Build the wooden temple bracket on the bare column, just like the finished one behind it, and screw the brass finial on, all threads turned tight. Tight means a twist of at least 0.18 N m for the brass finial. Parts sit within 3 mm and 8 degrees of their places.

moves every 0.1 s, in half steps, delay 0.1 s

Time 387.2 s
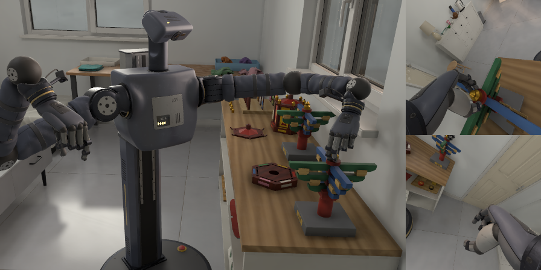C520 R421590457500600500594500466029t515516625i515577626m507543574r490540566l478539559e357605486 L605609513501600501540499592034t515478624i525429625m506429625r490458557l478459552e590570608

L499500498498410501500r500501504l501501505e493482546
L500500500498414501500l501501504
L500500500498414501500r500500502l501501503
L500500500500414500500r500500502l500500502
L499500498500412500500r500500502e497470476
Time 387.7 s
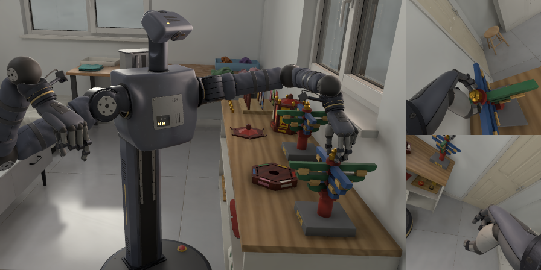C520 R421590457500600500594500466029t515516625i515577626m507543574r490540566l478539559e357605486 L605609513500600500459500591038t515480624i524427625m506427626r490460563l479461558e589566614

L499500498500404500500r500500502l500500501
L500500500500398500500r500500502
L502500499500394500500
L502500499500394500500e489470408
L502500499503394501500
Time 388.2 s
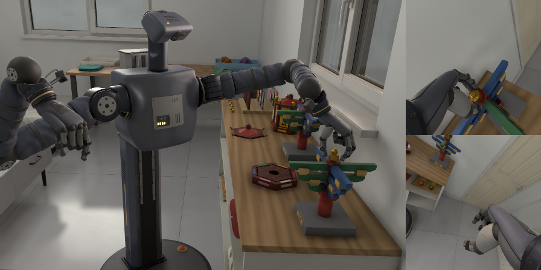C520 R421590457500600499594500466029t515516625i515577626m507543574r490540566l478539559e357605486 L605609512500600499402500522038t515480624i524427625m506427626r490460566l478461560e587558597

L500500500503392501500
L497502499501394502500e470480401
L497502499501394502500e459466406
L498498501503394501500e458478411
L500498500500398500500e464496421
